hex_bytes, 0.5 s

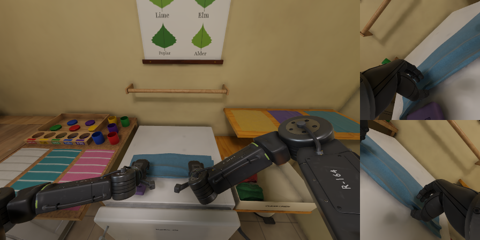R 53 517 314, 0 98 21, -3 -21 98, 29, tips 13 19 104, 18 60 105, 3 60 105, -10 61 102, -23 62 92. L -158 518 322, 0 98 21, 1 21 -98, 28, tips 12 -19 105, 18 -60 106, 3 -60 105, -11 -60 102, -23 -62 92. Base. Head 0 34. Camera 663, 0 57 82, 100 0 0

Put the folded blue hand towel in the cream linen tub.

7658766D88B285E5BE81A7FD7CE8008018368017FF8368017FF8348017FF8358015957DC5F57107FC81F9427FE8268008017E78007FF7E68017FF7E38017FF7E5800800800800800800
